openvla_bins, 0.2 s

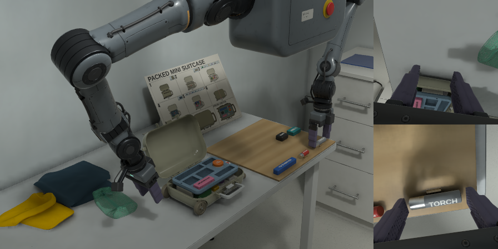R 513 57 1873, 3 91 41, 69 -32 65, 93. L -103 201 1403, 29 73 62, -73 -26 64, 50. Base. Camera 877, -4 -91 -41

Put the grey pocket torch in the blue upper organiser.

128 129 128 128 128 128 196 128 128 128 128 128 128 137 128 128 128
